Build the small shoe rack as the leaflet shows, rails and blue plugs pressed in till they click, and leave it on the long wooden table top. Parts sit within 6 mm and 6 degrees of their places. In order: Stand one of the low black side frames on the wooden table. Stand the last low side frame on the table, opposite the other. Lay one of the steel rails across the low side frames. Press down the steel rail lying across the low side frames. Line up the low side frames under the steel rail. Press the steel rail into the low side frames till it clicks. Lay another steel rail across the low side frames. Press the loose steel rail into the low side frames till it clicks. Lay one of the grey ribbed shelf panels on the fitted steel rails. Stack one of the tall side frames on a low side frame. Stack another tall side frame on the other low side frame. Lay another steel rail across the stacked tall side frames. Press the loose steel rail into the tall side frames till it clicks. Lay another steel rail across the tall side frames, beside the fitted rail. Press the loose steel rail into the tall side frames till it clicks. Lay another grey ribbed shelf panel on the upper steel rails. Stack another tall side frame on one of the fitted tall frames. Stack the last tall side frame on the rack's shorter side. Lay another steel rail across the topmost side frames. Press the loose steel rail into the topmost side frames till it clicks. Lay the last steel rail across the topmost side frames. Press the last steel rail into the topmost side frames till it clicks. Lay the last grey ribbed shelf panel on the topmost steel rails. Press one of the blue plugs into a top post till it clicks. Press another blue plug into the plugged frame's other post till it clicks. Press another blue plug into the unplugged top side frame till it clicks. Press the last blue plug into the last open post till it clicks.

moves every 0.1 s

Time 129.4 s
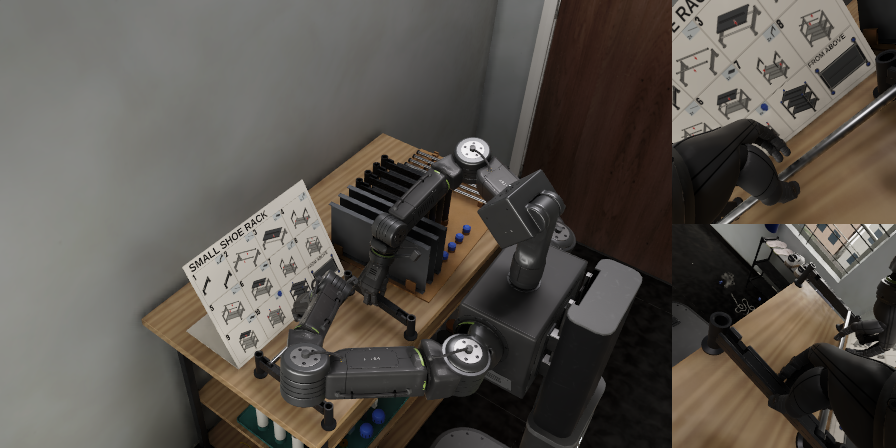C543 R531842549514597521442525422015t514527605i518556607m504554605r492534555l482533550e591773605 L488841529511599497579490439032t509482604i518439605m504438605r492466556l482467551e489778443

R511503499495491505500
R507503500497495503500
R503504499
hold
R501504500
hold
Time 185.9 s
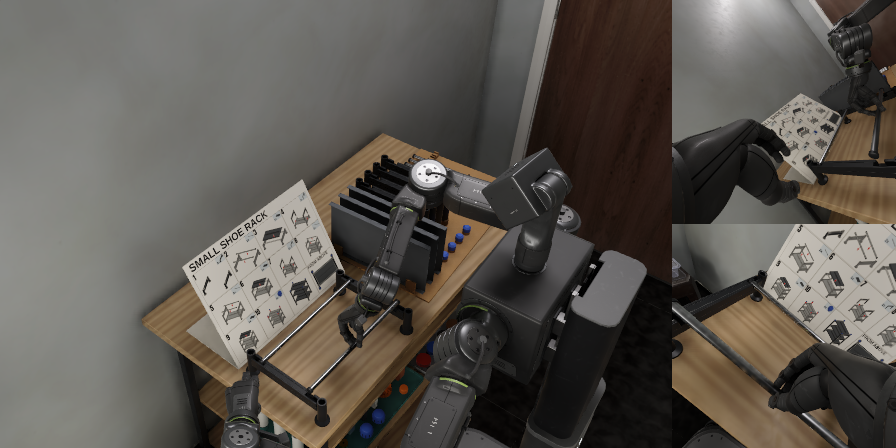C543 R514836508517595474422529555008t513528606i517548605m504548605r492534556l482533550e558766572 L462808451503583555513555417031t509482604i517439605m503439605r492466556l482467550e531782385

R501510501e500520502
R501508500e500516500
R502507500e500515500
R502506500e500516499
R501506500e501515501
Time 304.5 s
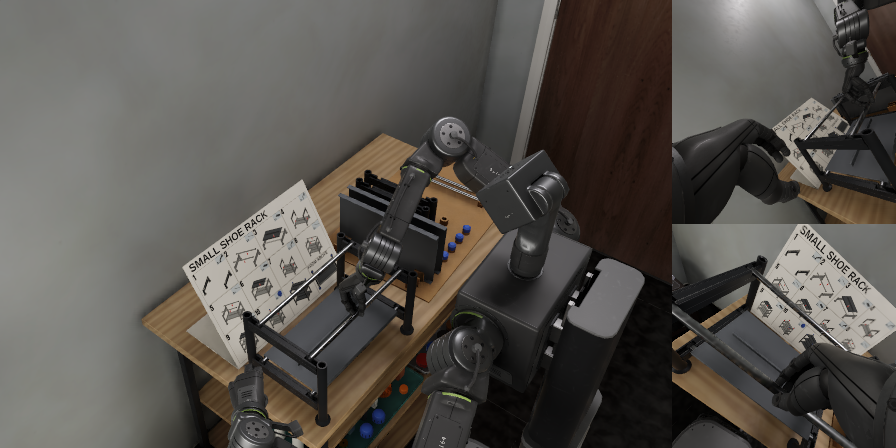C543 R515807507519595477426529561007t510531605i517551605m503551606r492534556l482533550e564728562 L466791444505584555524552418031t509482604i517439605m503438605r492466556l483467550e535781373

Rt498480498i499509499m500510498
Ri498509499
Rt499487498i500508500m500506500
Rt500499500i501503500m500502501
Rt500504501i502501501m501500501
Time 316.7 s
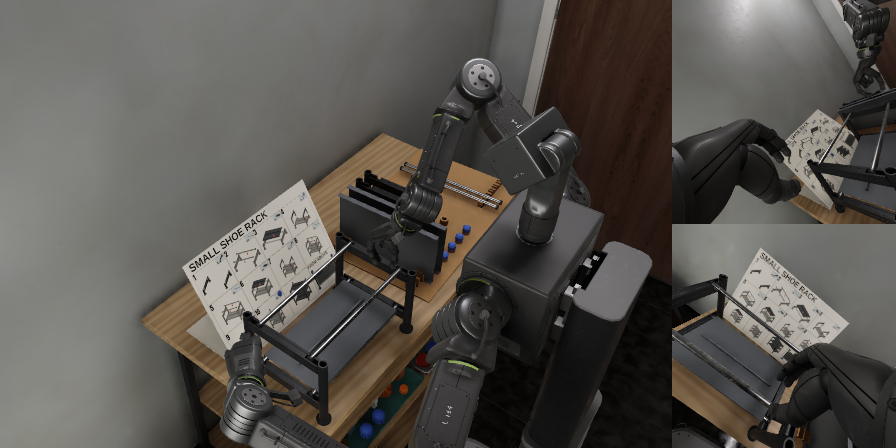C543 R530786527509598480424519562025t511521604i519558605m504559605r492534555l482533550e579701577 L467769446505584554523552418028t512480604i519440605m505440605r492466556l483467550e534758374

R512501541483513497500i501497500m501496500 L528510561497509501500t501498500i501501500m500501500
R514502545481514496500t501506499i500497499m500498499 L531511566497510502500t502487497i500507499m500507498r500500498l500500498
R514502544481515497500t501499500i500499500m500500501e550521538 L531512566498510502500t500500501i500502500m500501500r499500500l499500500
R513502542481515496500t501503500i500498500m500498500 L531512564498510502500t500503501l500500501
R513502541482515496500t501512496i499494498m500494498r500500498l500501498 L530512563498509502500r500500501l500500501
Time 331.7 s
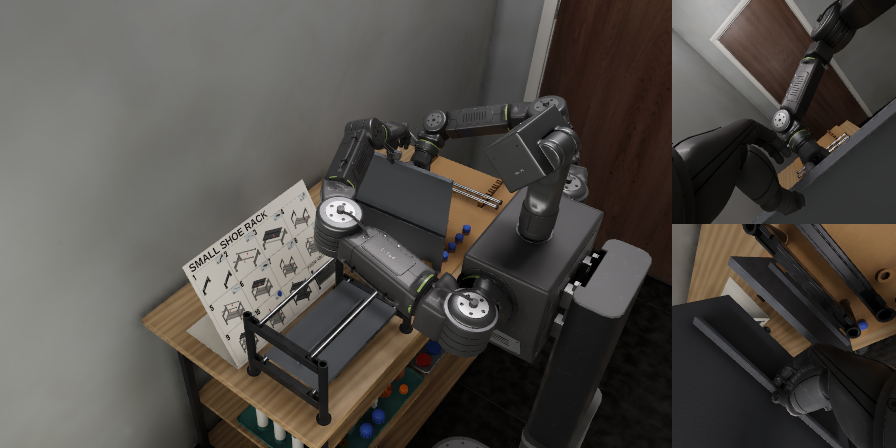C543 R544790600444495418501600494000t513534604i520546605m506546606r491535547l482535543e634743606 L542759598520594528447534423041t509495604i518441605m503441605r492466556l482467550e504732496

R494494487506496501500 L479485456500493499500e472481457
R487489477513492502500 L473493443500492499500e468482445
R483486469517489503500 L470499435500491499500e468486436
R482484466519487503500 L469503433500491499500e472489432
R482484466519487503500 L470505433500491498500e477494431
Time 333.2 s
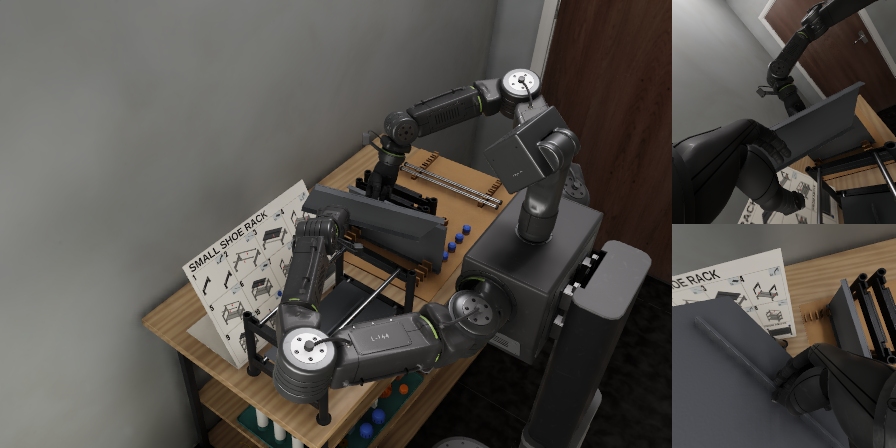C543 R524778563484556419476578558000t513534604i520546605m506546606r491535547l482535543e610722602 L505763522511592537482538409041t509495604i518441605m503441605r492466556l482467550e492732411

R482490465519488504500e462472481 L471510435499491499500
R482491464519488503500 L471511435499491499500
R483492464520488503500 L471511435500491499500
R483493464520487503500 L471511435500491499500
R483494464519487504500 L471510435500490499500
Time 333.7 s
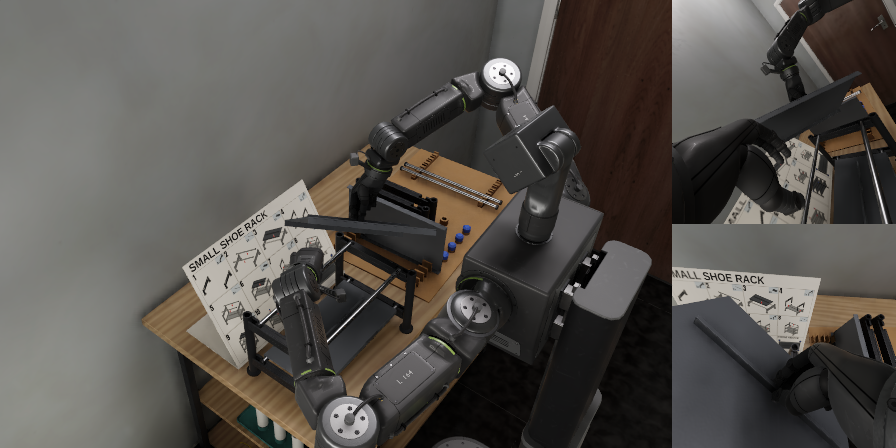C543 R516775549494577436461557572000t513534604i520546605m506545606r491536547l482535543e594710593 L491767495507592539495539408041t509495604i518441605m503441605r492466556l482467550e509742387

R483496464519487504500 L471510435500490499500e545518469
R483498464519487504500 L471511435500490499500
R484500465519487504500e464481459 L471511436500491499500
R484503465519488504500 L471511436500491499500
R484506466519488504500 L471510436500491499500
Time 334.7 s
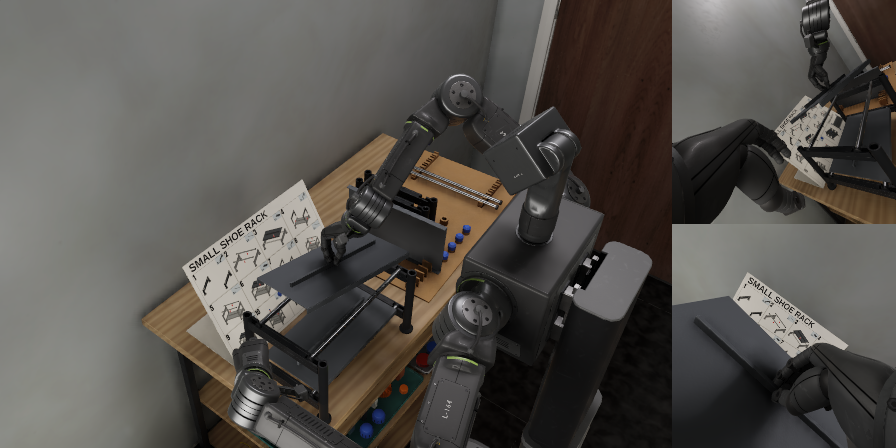C543 R501783522501599488429509570000t513534604i520546605m506545606r491536547l482535543e565702561 L468775446499591542519541411041t509495604i518441605m503441605r492466556l482467550e535752372

R497528488516489503500e475531488
R500525493513491503500e481529492
R501516497508494502500e488520496
hold
R502501500501499501500
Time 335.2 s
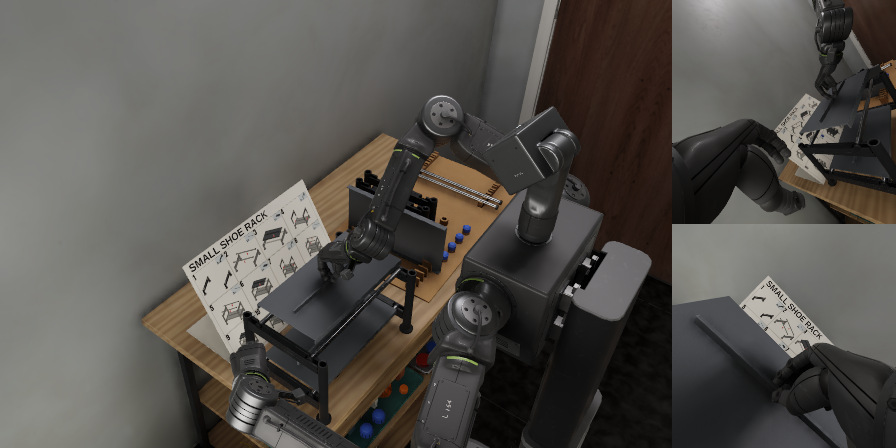C543 R500792519499600505421496561000t513534604i520546605m506545606r491536547l482535543e558712558 L467776445499591541519541411041t509495604i518441605m503441605r492466556l482467550e535752372

hold
hold
hold
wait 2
R502499501 L503499502
R503499502
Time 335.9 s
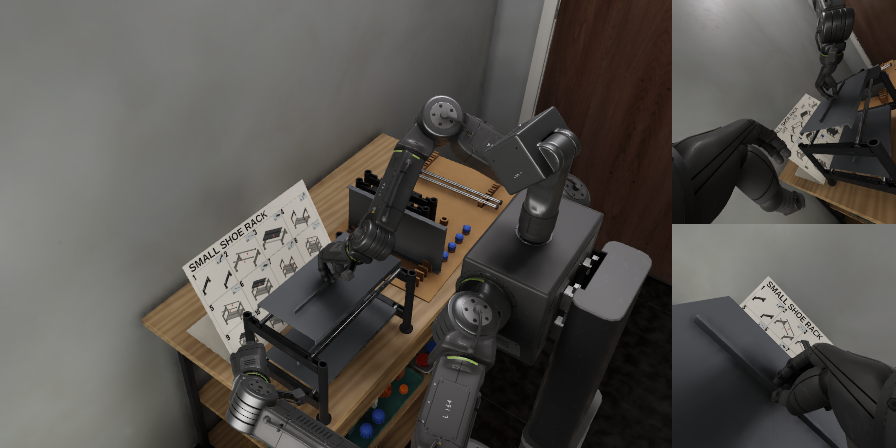C543 R500792519498600505421495561000t513534604i520546605m506545606r491536547l482535543e558712558 L467776445499591541519541411041t509495604i518441605m503441605r492466556l482467550e535752372

L503499502
hold
hold
hold
R502509500503500501500e494512499
R502519500505500502500e490522499
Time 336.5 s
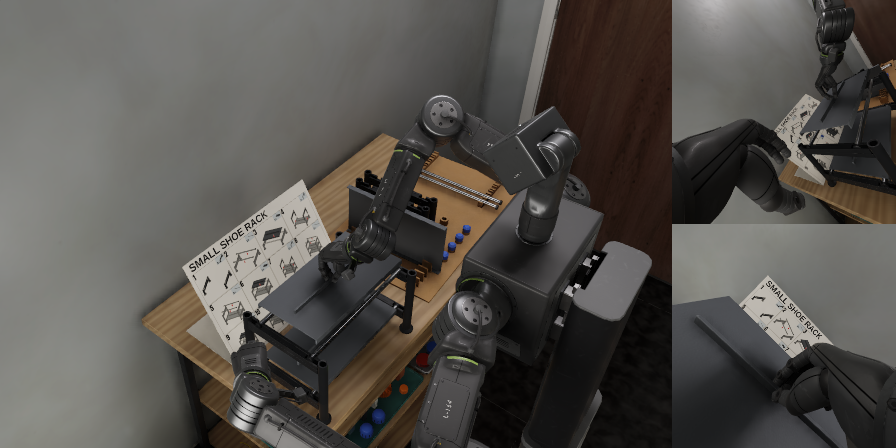C543 R500793520498600506421495561000t513534604i520546605m506545606r491536547l482535543e558713558 L468776445499591541519541411041t509495604i518441605m503441605r492466556l482467550e535752372

R502522500e489527500
R501518500m497476482e492523502
R502512500e495519504
R502509500e497517505
R502507500e498516506
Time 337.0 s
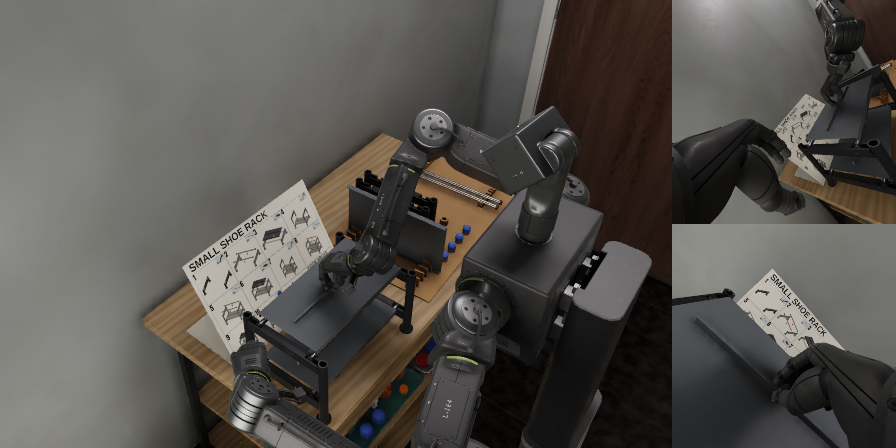C543 R500800520496599509421491561000t513534604i520546605m506545606r491536547l482535543e555722559 L467776445499591541519541411041t509495604i518441605m503441605r492466556l482467550e535752372

R502507500e498515504
R502506500e498512503
R502505500e498510501
hold
hold
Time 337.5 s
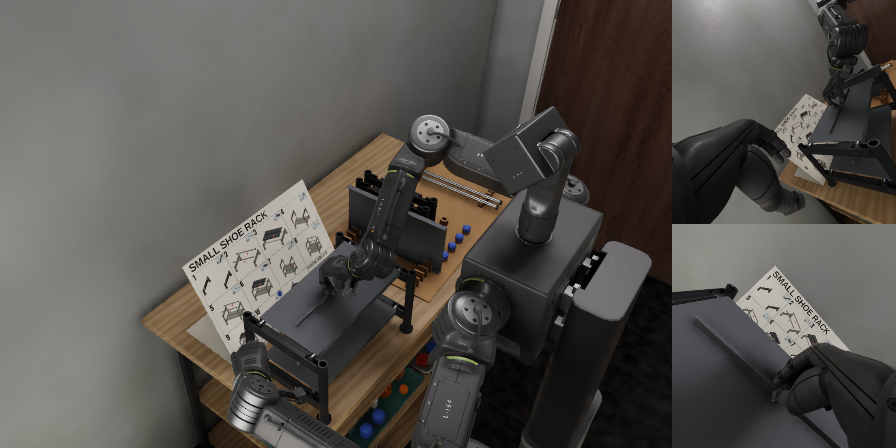C543 R500803520496599509421491561000t513534604i520546605m506545606r491536547l482535543e554727561 L467776445499591541519541411041t509495604i518441605m503441605r492466556l482467550e535752372

hold
R502499501t504530483i496485493m498481488
Rt501511496i499495498m499493497
Rt500499500i499501500m500501500
R501499500i498502500
Rt500499500i500502500m500502500
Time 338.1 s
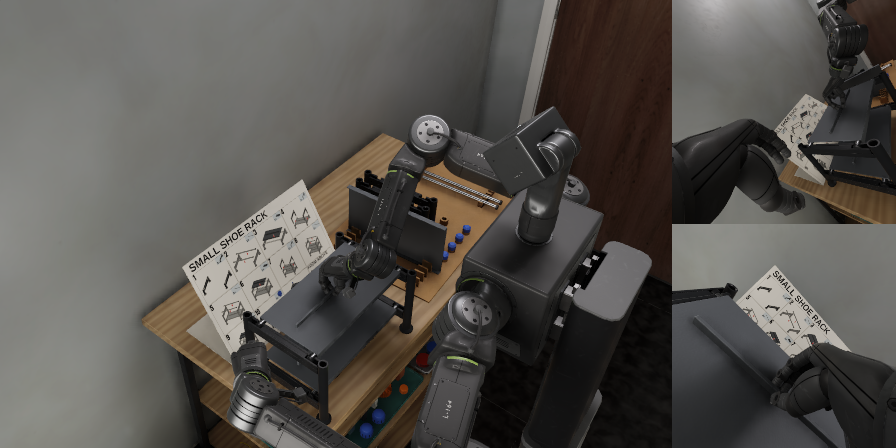C543 R500803520496599509421491561004t513531604i520548605m506547606r491536547l482535543e554727561 L468776445499591541519541411041t509495604i518441605m503441605r492466556l482467550e535752372

Rt500499499i500502499m500502499
Rt500495500i500505500m500507499r500499501l500499501
Rt500491500i499509500m500509499
Rr500498505l500498504
Rt500495500i500504500r500499504l500499503
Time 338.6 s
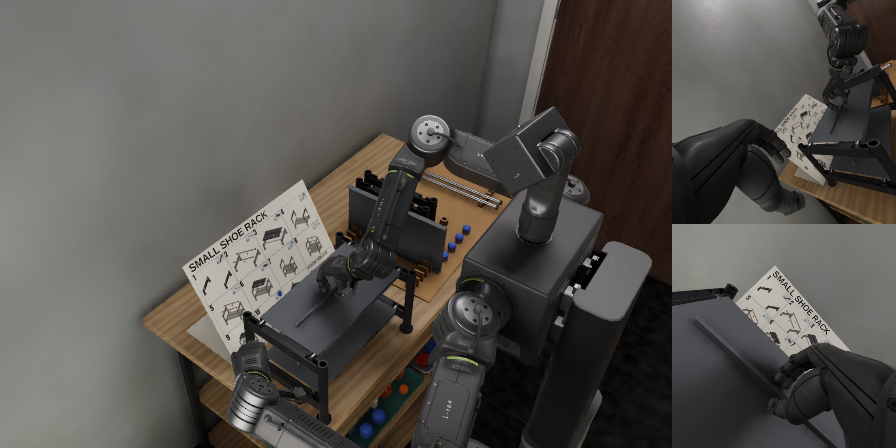C543 R500803520496599509421491561021t512522604i520556605m506556605r491534550l482534545e554727561 L468776445499591541519541411041t509495604i518441605m503441605r492466556l482467550e535752372

Rm500501500l501499505
Rr500500502
Rl501499503
Rr500500502
Rl500500501
Rr500500502
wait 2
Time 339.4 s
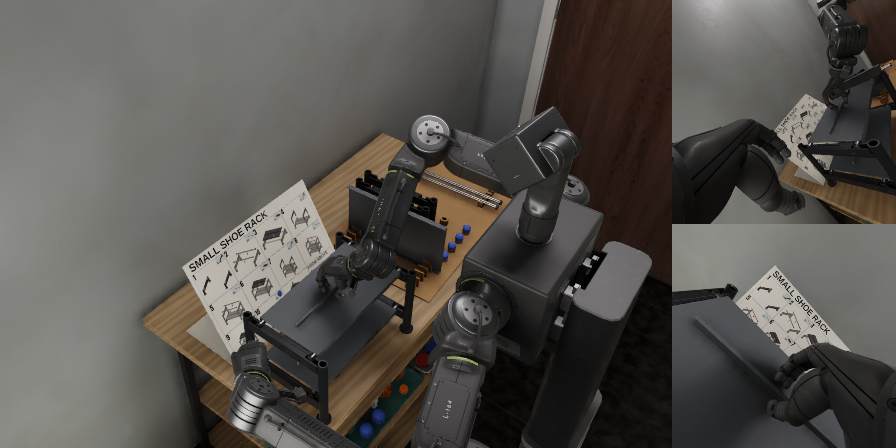C543 R500803520496599509421491561022t513522604i520556605m506557605r492534555l482533550e554727561 L468776445499591541519541411041t509495604i518441605m503441605r492466556l482467550e535752372

R504489506498503500500t500495500i499505500m500505500r500500501 L495486506505501496500
R507479513495506500500e510485513 L489474511511502491500
R512474526493510500500e518472519 L484465516516503487500
R516477537492513500500i500502500e524463520 L483464517517503486500
R521483549492517500500e529458519 L485467515516503488500
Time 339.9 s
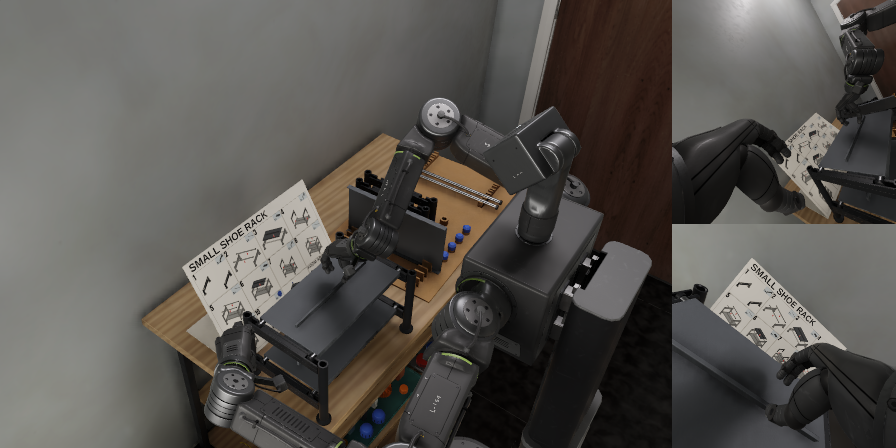C543 R504796529497600502429496570032t512517604i520561605m506562605r492534555l482533550e559720567 L462764451514582556523552418041t509495604i518441605m503441605r492466556l482467550e527750375

R524487557492520500500e533463523 L489473512513502491500
R527492562493522500500e534475528 L494483507508501494500
R528496564494523500500e534486532
R528500564496523500500e532487526
R528502564497524500500e530490523
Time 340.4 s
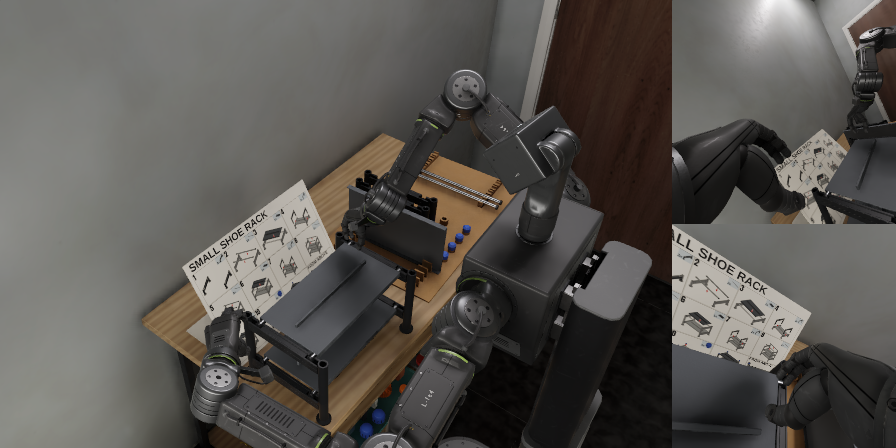C543 R515793554495600493454504589032t512517604i520562605m506562605r492534555l482533550e574709578 L460759453520575563526558423041t509495604i518441605m503441605r492466556l482467550e522749378

R527504563497524500500e530495522
R527505562497524500500e530501525
R527506563497524501500e531506526
R528507563497524501500e534512529
R529508564497523502500
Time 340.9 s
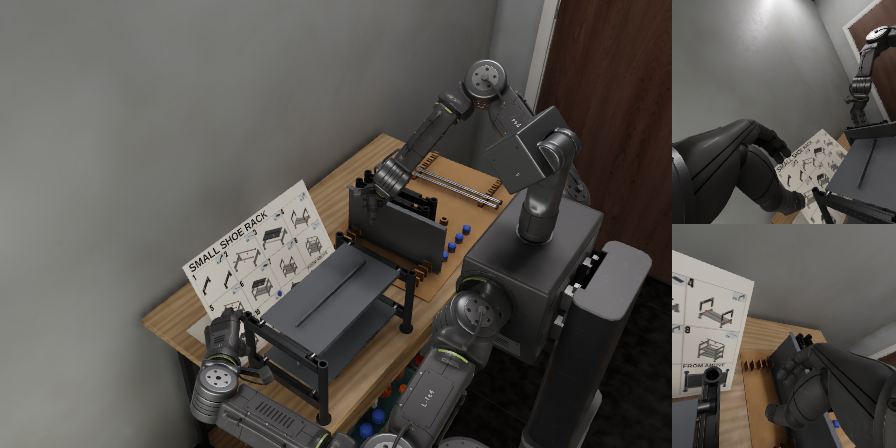C543 R525796580491599490488509599032t512517604i520562605m506562605r492534555l482533550e588709589 L460759453520575563526558423041t509495604i518441605m503441605r492466556l482467550e522749378

R529508564496523503500
R529509564496522504500
R528509563496522505500
R528511562497522505500e536523519
R528511561498523504500e531523516
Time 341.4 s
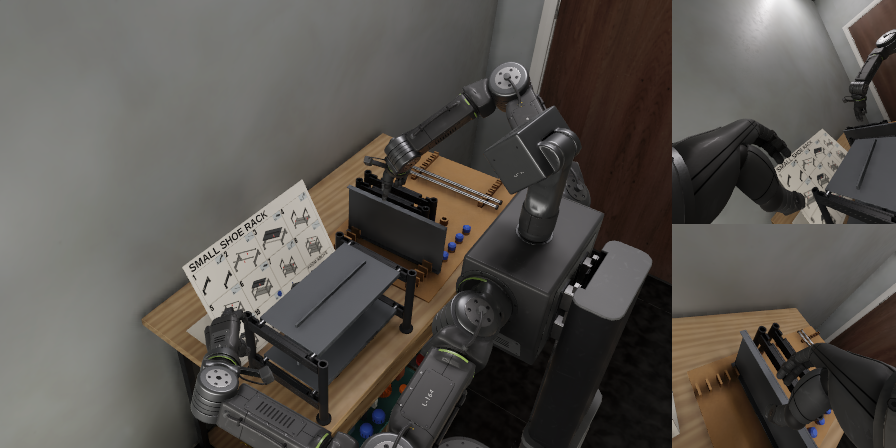C543 R537800607481598489519515597032t512517604i520562605m506562605r492534555l482533550e605716600 L460759453520575563526558423041t509495604i518441605m503441605r492466556l482467550e522749378

R527513560499524502500e523521512
R526513558499524501500e515517508
R524516554500523501500e509517506
R521517548500521501500e507521506
R517518537500517501500e503523506
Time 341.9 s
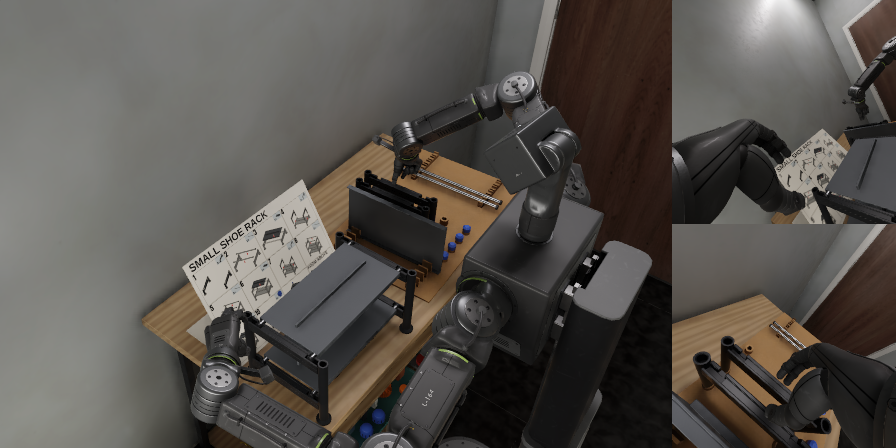C543 R547806630476597494550517585032t512517604i520562605m506562605r492534555l482533550e612725604 L460759453520575563526558423041t509495604i518441605m503441605r492466556l482467550e522749378

R512517525500512500500e499519504
R507512513501507500500e497511502
Re496504500
hold
hold
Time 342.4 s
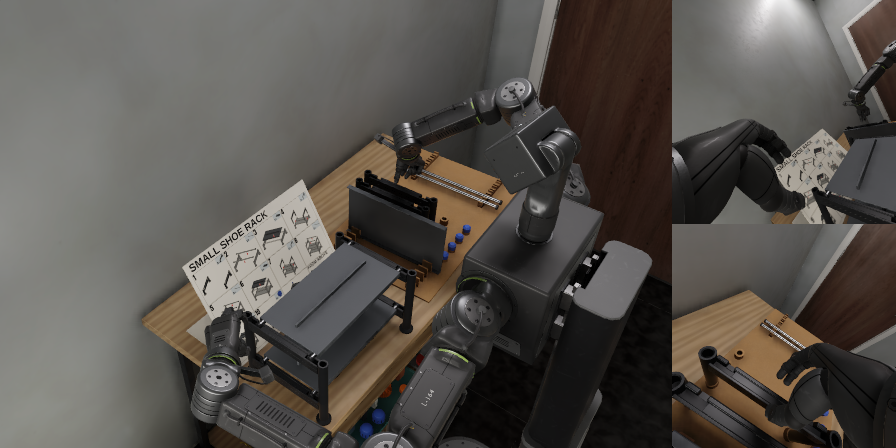C543 R549810635476597496557517581032t512517604i520562605m506562605r492534555l482533550e612730605 L460759453520575563526558423041t509495604i518441605m503441605r492466556l482467550e522749378

R501499500
hold
R501504500
R501511500499500500500
R501516500
R501517500
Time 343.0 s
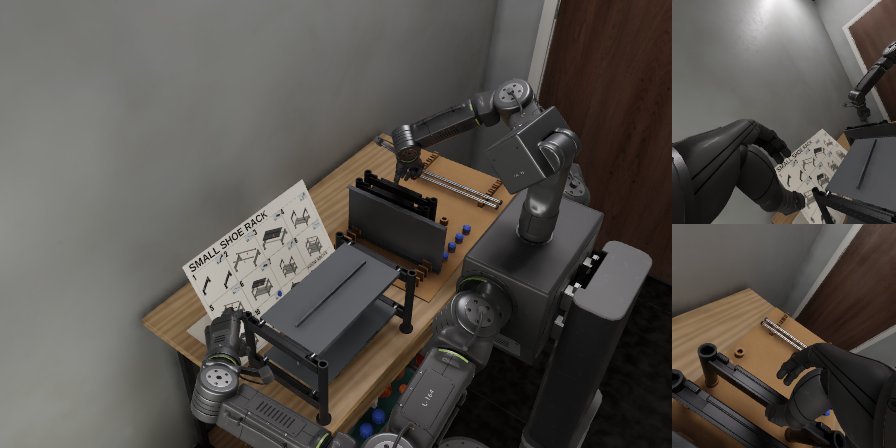C543 R549813635476597496557517580032t512517604i520562605m506562605r492534555l482533550e611731605 L460759453520575563526558423041t509495604i518441605m503441605r492466556l482467550e522749378

R501515499e498511501
R501513499e499512501
R501512500e500511501
R501510500
R502508500
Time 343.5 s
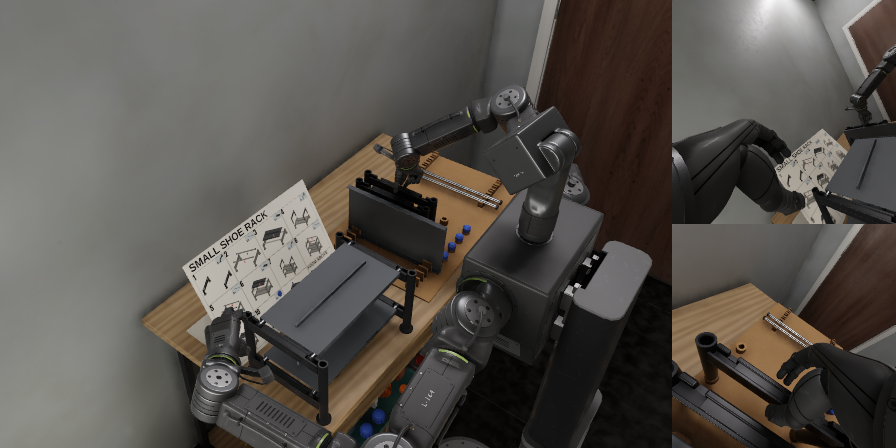C543 R549819635476597496557518580032t512517604i520562605m506562605r492534555l482533550e611735605 L460759453520575563526558423041t509495604i518441605m503441605r492466556l482467550e522749378

hold
hold
hold
hold
Rt501511500i498490500m498492500
hold
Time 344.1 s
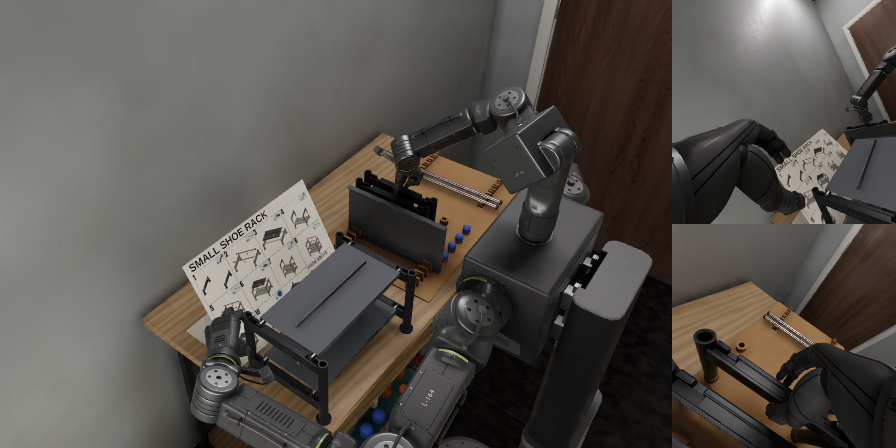C543 R549820635476597496557518580024t513521604i519557605m504558605r492534555l482533550e610736605 L460759453520575563526558423041t509495604i518441605m503441605r492466556l482467550e522749378

Rt501510500i498492500
Rt501505500
Rt501509500i499495500m500496500
Rt501512499i500493499m499495499
R501500500t501515497i500491498m499493498
Rt502518495i500490497m500492497
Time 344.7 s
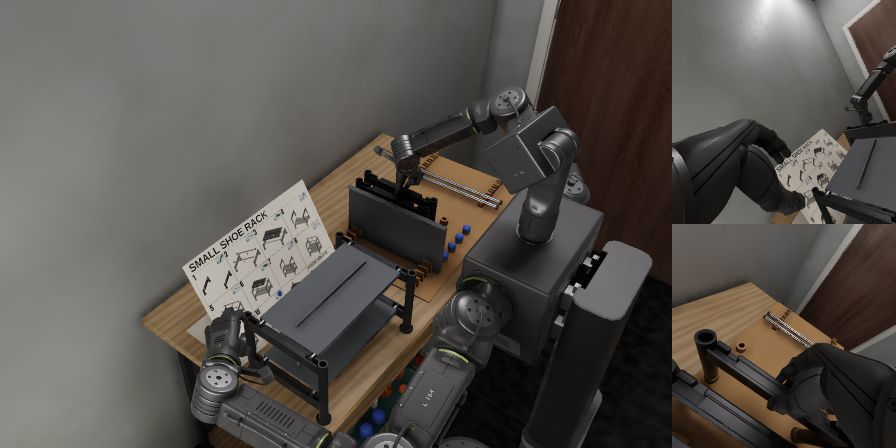C543 R549820635476597496557518581016t513526606i518553606m503554606r492534555l482533550e611736605 L460759453520575563526558423041t509495604i518441605m503441605r492466556l482467550e522749378

Rt502520493i500489496m501492496
Rt501518493m501491495
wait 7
R500500499
hold
hold
hold
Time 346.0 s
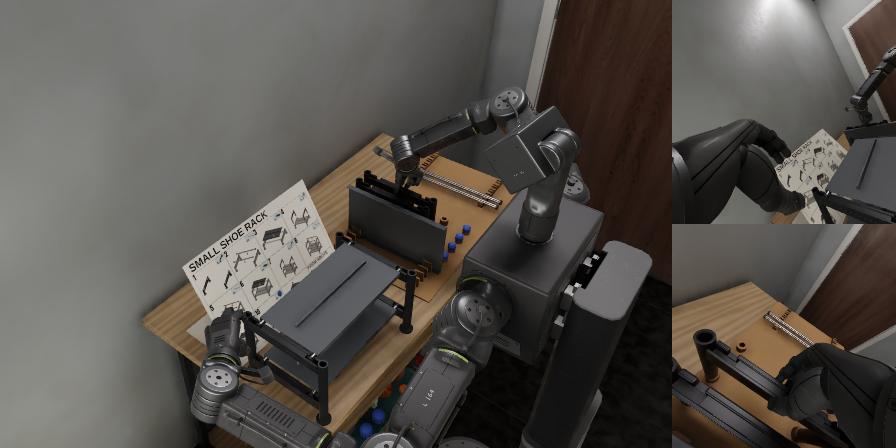C543 R548820635476597496557517580015t513525605i519552606m503553605r492534555l482533550e610736605 L460759453520575563526558423041t509495604i518441605m503441605r492466556l482467550e522749378

R501495500
R501490500
R501483500
R502477500
R502467500
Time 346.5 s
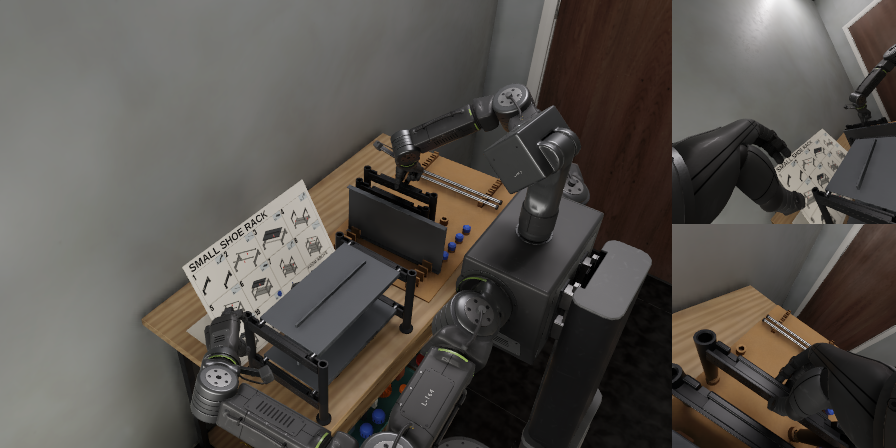C543 R548815635476597496557517581015t513525605i519553606m503553605r492534555l482533550e612734605 L460759453520575563526558423041t509495604i518441605m503441605r492466556l482467550e522749378

R502460500
R501468499
hold
R501495500
hold
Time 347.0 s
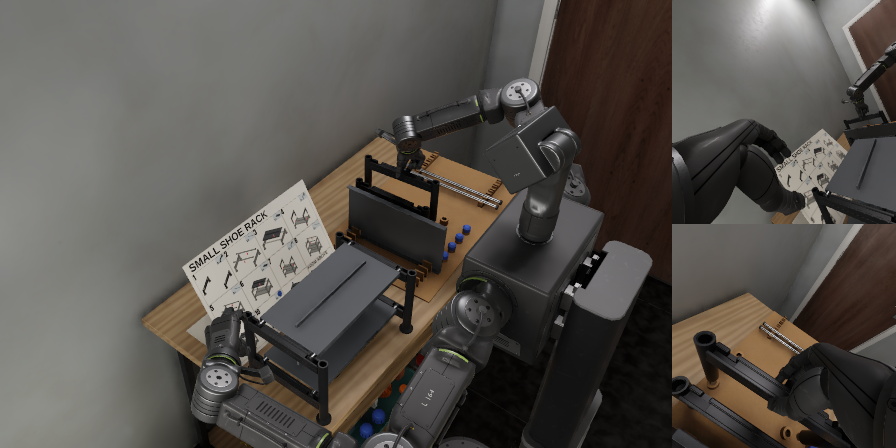C543 R548805635476597496557518580015t513525605i519553606m503553605r492534555l482533550e615731605 L460759453520575563526558423041t509495604i518441605m503441605r492466556l482467550e522749378

hold
hold
R508487508500493500500
R514474517500485500500e524491500
R519467525500479500500e534489499
